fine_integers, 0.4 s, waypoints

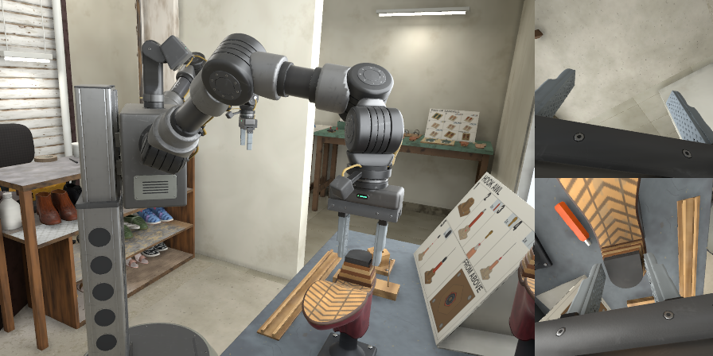R 362 -750 1001, 0 0 -100, -72 69 0, 47. L 446 384 988, 0 0 -100, 0 100 0, 110. Base. Camera 25 -1283 1281, 29 92 -25, 96 -29 4
36166,-75048,100075,-12262,28896,-40,4746,44556,38443,98806,-6,-31408,-9,11000,0,0,0

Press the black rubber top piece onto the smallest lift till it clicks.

35894,-74791,103622,-12465,28792,1,8746,44616,38479,98760,-5,-31409,-6,11000,18,4,12
